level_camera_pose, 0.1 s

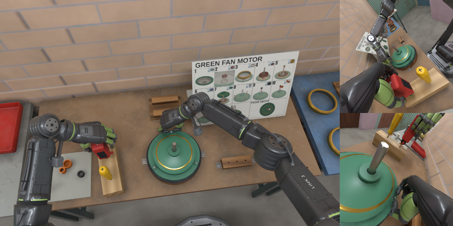R 0 972 415, 1 100 0, -99 1 -12, 8, tips 17 29 107, 19 61 108, 7 43 68, -10 41 60, -22 40 54. L -243 828 294, 0 100 -1, -97 -1 -25, 62, tips 15 -8 125, 21 -85 126, 4 -85 125, -12 -86 122, -27 -88 110. Base. Camera 1799, 0 89 46, 100 0 0
R500743354501600500401501488008t500500500i500500500m500500500r500500500l500500500 L439707324500600499403499475062t500500500i500500500m500500500r500500500l500500500 B500500500

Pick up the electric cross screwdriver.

R502738353501600500401501489008t500502499i499503500m500500506r500500501l500499504 L439711324499600499403499475062t500501500
